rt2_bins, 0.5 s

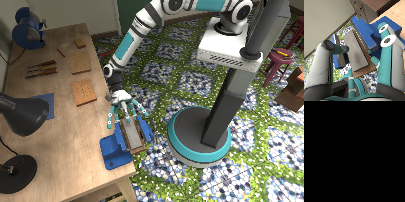R 370 584 994, -59 59 -55, 39 -39 -84, 79, tips 0 -34 143, 89 -29 145, 40 36 146, -40 36 146, -89 -29 145. Camera 83 958 1699, 25 -58 -77, -92 -39 0

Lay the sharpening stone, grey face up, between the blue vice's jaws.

0 120 135 127 128 128 128 152 128 128 128 128 128 128 128 128 128 128 128 128 128 128 128
